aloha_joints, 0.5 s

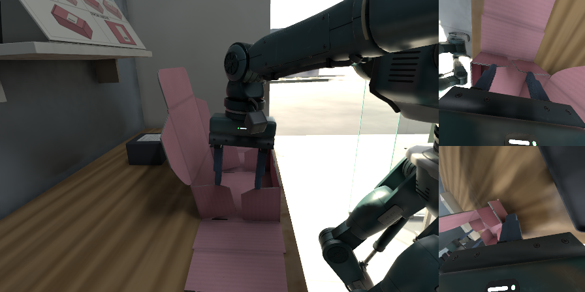R joints 103 46 -120 104 -72 30 -110, 503 -102 76, 26 59 -77, -32 -70 -64, 0. L joints 105 52 -110 102 -88 76 -40, 483 255 90, 10 0 -99, 99 1 10, 64. Torso joints 348. Base. Camera 453 685 303, 14 -94 -32, -99 -13 -5
[1.824, 0.905, -1.927, 1.783, -1.528, 1.324, -0.703, 0.58, 1.797, 0.809, -2.087, 1.823, -1.255, 0.520, -1.922, 0.00, 0.348, 0.000, 0.000, 0.000]

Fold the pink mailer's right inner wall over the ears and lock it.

[1.816, 0.908, -1.932, 1.783, -1.542, 1.308, -0.701, 0.57, 1.852, 0.705, -2.042, 1.836, -1.219, 0.500, -1.847, 0.28, 0.347, 0.000, 0.000, 0.000]
